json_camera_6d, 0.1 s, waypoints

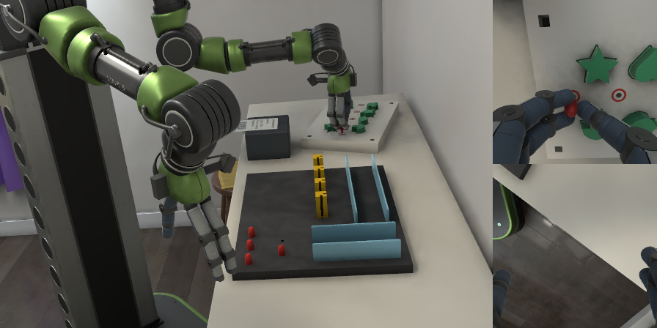R -77 123 894, 10 90 43, 63 28 -73, 126, tips 0 -75 146, 12 74 147, -12 74 147. L 248 -106 1566, 12 91 40, 50 -40 77, 1, tips 0 10 145, 12 -10 146, -12 -7 145. Base. Camera 656, -11 -90 -42
{"right": {"position": [-0.077, 0.123, 0.894], "rotation": [0.774, -0.341, 0.534, 0.625, 0.275, -0.730], "gripper": 0.126, "thumb": [0.000, -0.075, 0.146], "index": [0.012, 0.074, 0.147], "middle": [-0.012, 0.074, 0.147]}, "left": {"position": [0.248, -0.106, 1.566], "rotation": [-0.858, -0.112, 0.501, 0.500, -0.404, 0.766], "gripper": 0.001, "thumb": [0.000, 0.010, 0.145], "index": [0.012, -0.010, 0.146], "middle": [-0.012, -0.007, 0.145]}, "base": [0.000, 0.000, 0.000]}

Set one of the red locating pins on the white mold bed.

{"right": {"position": [-0.077, 0.123, 0.894], "rotation": [0.774, -0.342, 0.534, 0.625, 0.274, -0.731], "gripper": 0.126, "thumb": [0.000, -0.075, 0.146], "index": [0.012, 0.074, 0.147], "middle": [-0.012, 0.074, 0.147]}, "left": {"position": [0.249, -0.104, 1.567], "rotation": [-0.858, -0.107, 0.503, 0.497, -0.424, 0.757], "gripper": 0.000, "thumb": [0.000, 0.003, 0.142], "index": [0.012, -0.002, 0.143], "middle": [-0.012, -0.004, 0.144]}, "base": [0.000, 0.000, 0.000]}
